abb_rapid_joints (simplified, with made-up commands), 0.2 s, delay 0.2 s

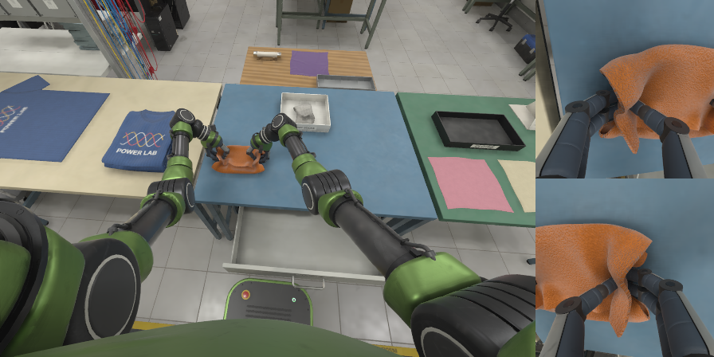R joints -20 47 34 49 -70 95, 684 102 820, -1 15 -99, 3 -99 -15, 6, tips 0 -16 144, 12 7 145, -12 7 146. L joints 15 38 51 48 -99 80, 678 275 822, 1 -15 -99, 3 -99 15, 5, tips 0 12 144, 12 -10 146, -12 -9 145. Torso joints 610. Base. Camera 118 7 1601, 51 5 -86, 9 -100 0
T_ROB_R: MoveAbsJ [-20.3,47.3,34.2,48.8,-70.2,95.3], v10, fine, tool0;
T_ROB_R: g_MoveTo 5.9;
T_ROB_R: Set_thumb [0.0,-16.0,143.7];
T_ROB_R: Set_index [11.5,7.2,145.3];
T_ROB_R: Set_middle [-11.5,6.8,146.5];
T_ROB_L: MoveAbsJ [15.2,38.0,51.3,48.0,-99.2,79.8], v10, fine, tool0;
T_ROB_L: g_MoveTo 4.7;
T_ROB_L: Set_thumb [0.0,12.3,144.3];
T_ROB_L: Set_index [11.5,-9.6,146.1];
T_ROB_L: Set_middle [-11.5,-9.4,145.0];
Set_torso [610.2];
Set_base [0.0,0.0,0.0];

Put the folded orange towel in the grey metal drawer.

T_ROB_R: MoveAbsJ [-20.1,40.6,53.5,46.9,-78.2,104.5], v400, fine, tool0;
T_ROB_R: g_MoveTo 0.4;
T_ROB_R: Set_thumb [0.0,11.3,128.5];
T_ROB_R: Set_index [11.5,-14.0,134.3];
T_ROB_R: Set_middle [-11.5,-17.0,133.1];
T_ROB_L: MoveAbsJ [15.4,35.1,63.0,49.6,-105.2,86.6], v300, fine, tool0;
T_ROB_L: g_MoveTo 0.2;
T_ROB_L: Set_thumb [0.0,-17.0,126.6];
T_ROB_L: Set_index [11.5,14.4,134.0];
T_ROB_L: Set_middle [-11.5,11.3,134.3];
